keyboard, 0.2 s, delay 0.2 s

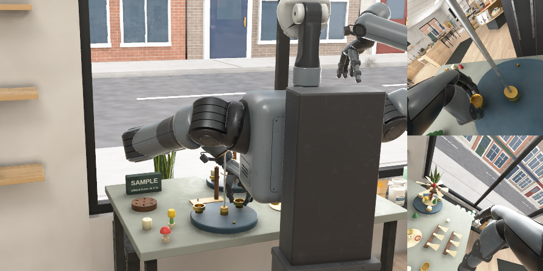R 483 216 1698, 0 100 0, -17 0 99, 96, tips 17 -13 122, 29 106 123, 6 107 125, -18 107 121. L 122 622 1623, 0 100 0, -94 0 35, 31, tips 17 -22 123, 26 -70 124, 6 -70 124, -14 -43 56. Base. Camera 670, 0 24 97, 100 -1 0

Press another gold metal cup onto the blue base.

L> f2 z3 thumb -3 25 6 index 1 -12 3 middle 0 -12 3
